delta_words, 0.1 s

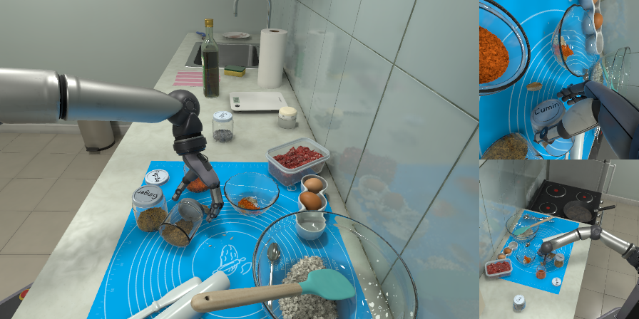R -86 424 421, -40 86 -31, 90 31 -30, 69, tips 13 0 106, 18 81 106, 3 83 105, -10 84 102. Camera 472, 2 59 81, 100 -3 0

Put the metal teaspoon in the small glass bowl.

R left 4 down 12 near 4 tipaway 0 open 7t500494499i500503499m500501500r500500500
